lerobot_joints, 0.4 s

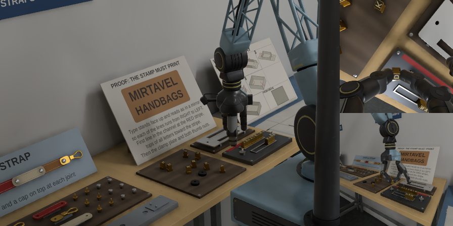R joints 21 26 -1 124 -2 27 32, 559 -209 64, 3 -4 -100, 62 -78 5, 6, tips 0 -16 175, 30 95 176, 0 14 177, -30 95 176. Torso joints 508. Base. Camera -606 1072 809, 71 -61 -35, -67 -74 -6
{"j1.pos": 20.9, "j2.pos": 26.4, "j3.pos": -1.1, "j4.pos": 123.7, "j5.pos": -2.5, "j6.pos": 27.3, "j7.pos": 31.7, "grip.pos": 4, "thumb_x.pos": 0.0, "thumb_y.pos": -16.0, "thumb_z.pos": 175.4, "index_x.pos": 30.3, "index_y.pos": 95.1, "index_z.pos": 176.0, "middle_x.pos": 0.0, "middle_y.pos": 13.8, "middle_z.pos": 177.4, "ring_x.pos": -30.3, "ring_y.pos": 94.6, "ring_z.pos": 176.4, "t1.pos": 508.5, "forward.pos": 0.0, "left.pos": 0.0, "turn_left.pos": 0.0}

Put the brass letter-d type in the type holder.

{"j1.pos": 36.7, "j2.pos": 26.9, "j3.pos": 8.1, "j4.pos": 123.2, "j5.pos": -7.6, "j6.pos": 27.1, "j7.pos": 0.2, "grip.pos": 0, "thumb_x.pos": 0.0, "thumb_y.pos": -6.4, "thumb_z.pos": 171.7, "index_x.pos": 30.3, "index_y.pos": 94.8, "index_z.pos": 176.2, "middle_x.pos": 0.0, "middle_y.pos": -1.3, "middle_z.pos": 170.8, "ring_x.pos": -30.3, "ring_y.pos": 95.1, "ring_z.pos": 175.9, "t1.pos": 508.5, "forward.pos": -0.1, "left.pos": 0.0, "turn_left.pos": 0.0}
